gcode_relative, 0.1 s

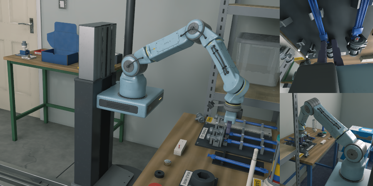R 605 -248 44, 1 1 -100, 1 -100 -1, 13. Base. Camera 639 -1493 566, -32 89 -31, 93 36 7

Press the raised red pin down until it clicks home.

G91 G1 X0.0 Y0.0 Z9.9
